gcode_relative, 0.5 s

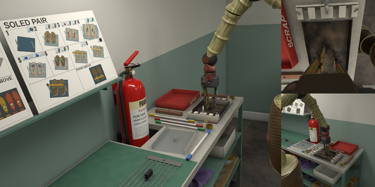R 471 -258 34, 0 0 -100, -95 31 -1, 22. Base. Camera 462 1263 645, 25 -91 -32, -97 -23 -9

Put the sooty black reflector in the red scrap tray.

G91 G1 X-0.1 Y-0.3 Z-2.0 A0.0 B0.0 C0.0 S0.3
